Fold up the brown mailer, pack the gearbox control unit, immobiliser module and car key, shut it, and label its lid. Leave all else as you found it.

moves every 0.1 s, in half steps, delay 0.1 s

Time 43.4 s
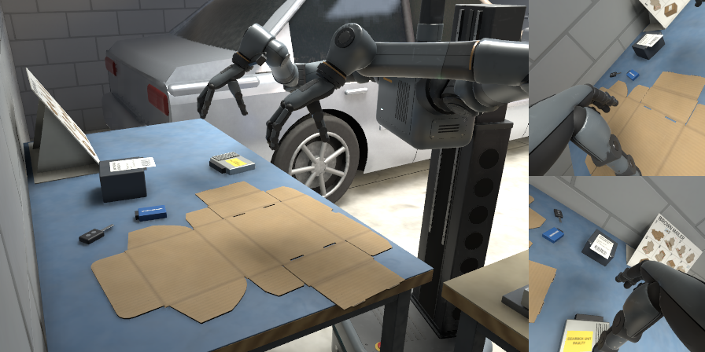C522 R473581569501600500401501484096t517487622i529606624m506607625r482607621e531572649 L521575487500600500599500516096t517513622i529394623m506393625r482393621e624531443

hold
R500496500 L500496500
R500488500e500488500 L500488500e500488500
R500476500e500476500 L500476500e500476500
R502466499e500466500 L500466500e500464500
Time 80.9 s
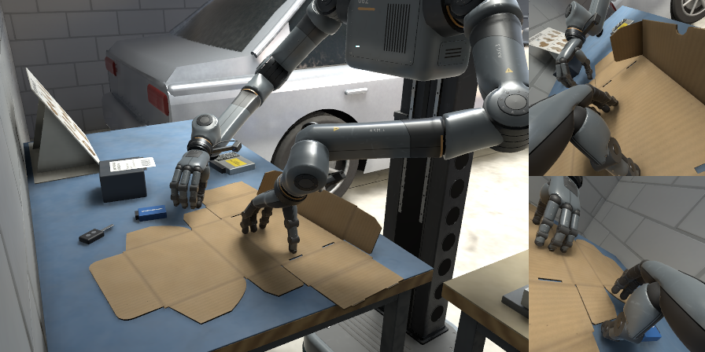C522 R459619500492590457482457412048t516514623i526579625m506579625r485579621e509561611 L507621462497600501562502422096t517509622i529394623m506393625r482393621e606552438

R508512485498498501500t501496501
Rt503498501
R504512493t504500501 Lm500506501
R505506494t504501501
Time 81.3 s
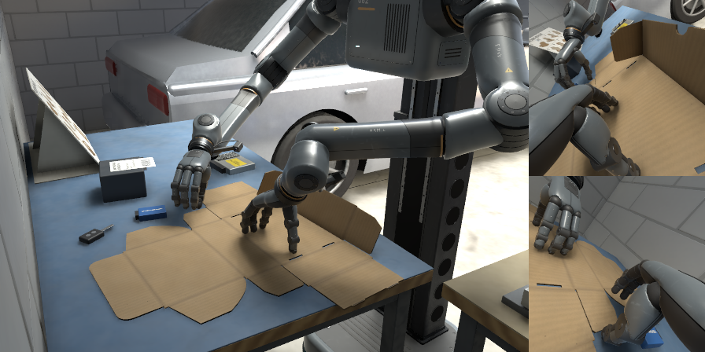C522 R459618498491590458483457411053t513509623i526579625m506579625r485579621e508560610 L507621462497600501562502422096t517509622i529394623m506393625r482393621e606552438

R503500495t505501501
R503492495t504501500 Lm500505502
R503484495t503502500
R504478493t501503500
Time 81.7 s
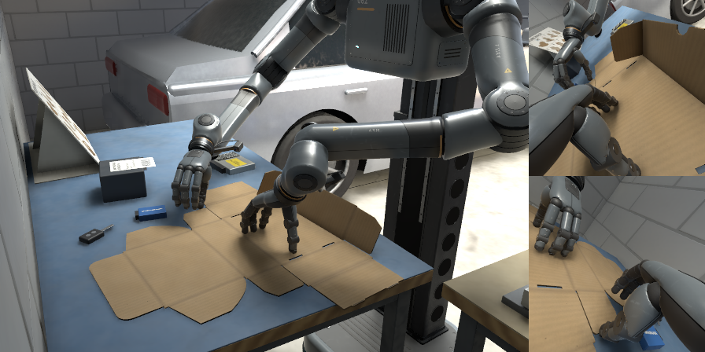C522 R460618497492590457483456412052t517510624i526579625m506579625r485579621e508560611 L507621462498600501562502421096t517510622i529394623m506393624r482393621e606552438

R506476492t501505500
R509472487498496499500t501506499
R512468484498492499500t502507499
R518466476498490499500t503508499
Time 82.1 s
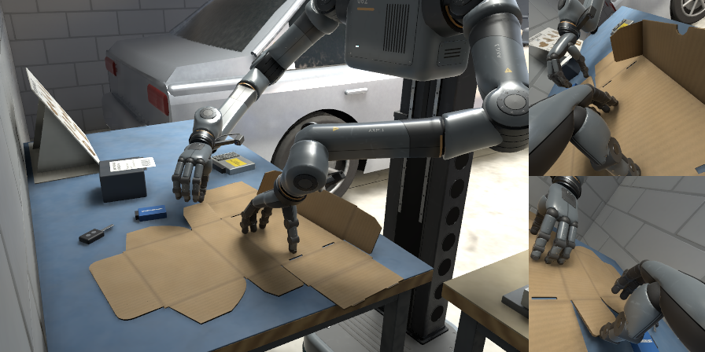C522 R461612496492590456484456412053t516509624i526579625m506579625r485579621e505557612 L507621462497600501562502421096t518510622i529394623m506393625r482393621e607552438

R522466470496488499500t504509500
R527470465496486499500t505511500
R531476457494486500500t505513500
R537486451494486500500t506514500e505518469
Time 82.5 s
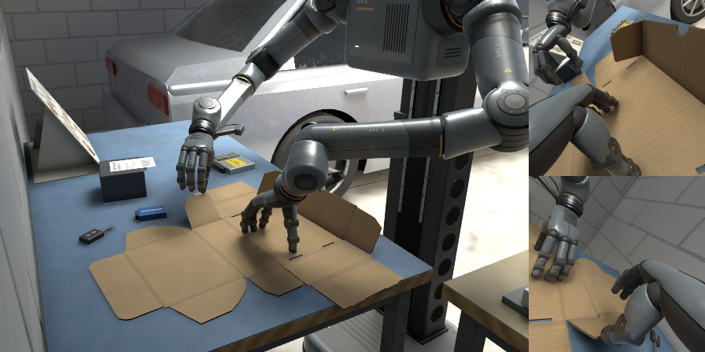C522 R464604492495589454492454411054t514508623i526579625m506579625r485579621e502553611 L507621462497600501562502421096t518510622i529394623m506394625r482393621e607552438

R542498445493484498500t507514500 L508518498
R539516444495484497500t506508500 Lm500503501
R532524446495484497500t502499500
R522532456498484499500t499493501
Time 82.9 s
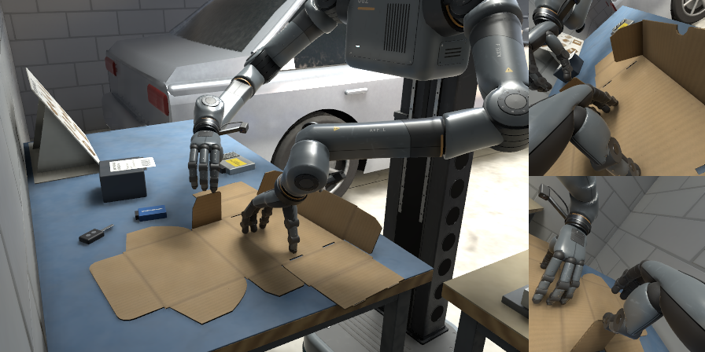C522 R472601481501587451502451413036t521527622i526579625m506579625r485579621e501555604 L507621462497600501562502422096t518509622i529394623m506393625r482393621e607552438

R514540464498484501500t498490501
R510546470500486500500t496487502
R505548475501488502500t495484502 L506518498
R504540480500492500500t495487501
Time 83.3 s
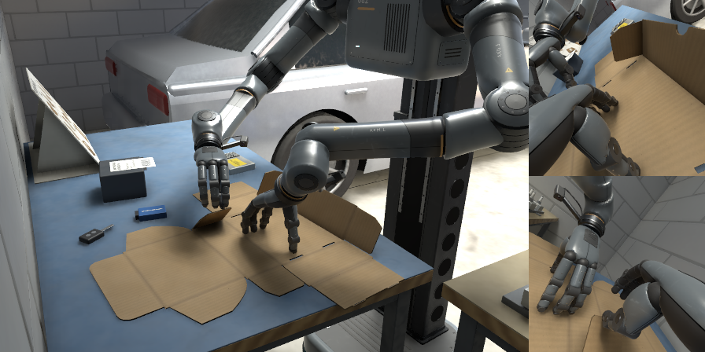C522 R477608473507587451512450414040t521523623i526579625m506579625r485579621e504560593 L507621462498600500562502422096t518508622i529394623m506392624r482393621e607552438

R504532484t496492500
R503528489t497495500 Lm500504502
R501522491
R499514496t499499500
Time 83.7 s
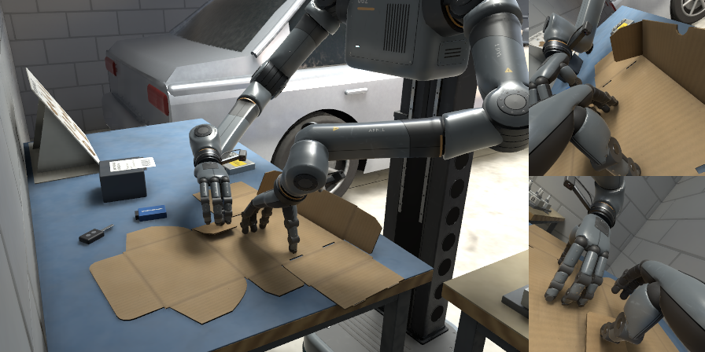C522 R478615470509587451515450415052t516511624i526579625m506579625r485579621e506562586 L507621462498600501562502421096t518509622i529394623m506393624r482393621e606552438

hold
Rt500501500
Lt500499500
Rt500501500
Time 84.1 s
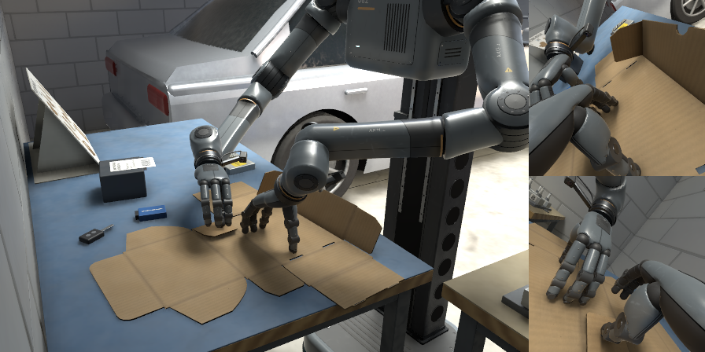C522 R478616470509587451515450414050t516512623i526579625m506579625r485579621e506562586 L507621462497600501562502422096t518509622i529394623m506393625r482393621e606552438

Rt500501500
Rt501501500
Rt501502500
Lm500503501
hold
Rt501502501
Lt499499501
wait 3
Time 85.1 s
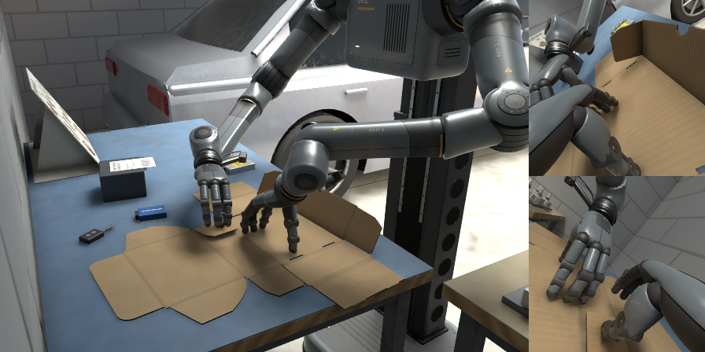C522 R478616470509587451515450414048t517515624i526579625m506579625r485579621e506562586 L507621462498600501562502422096t518509622i529394623m506393624r482393621e606552438

hold
Lm500502502
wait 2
R499496496 Lt500499500m500502501
R500476500t501501500
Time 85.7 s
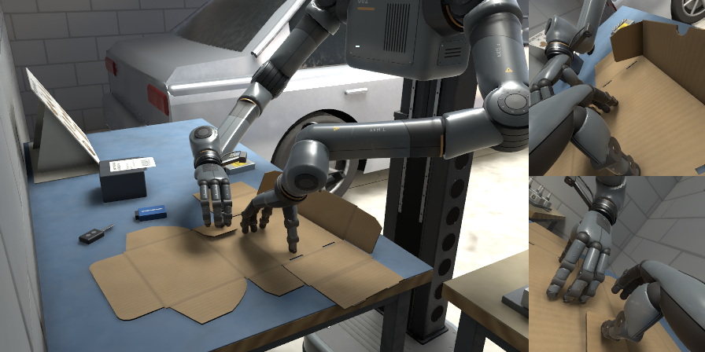C522 R478616470509587451515450414048t517515624i526579625m506579625r485579621e506562586 L507621462497600501562502422096t517509623i529394623m506393625r482393621e607552438

R493456512498504501500
R484452530498512501500t500500499
R476460545500518500500
R472472551499520498500
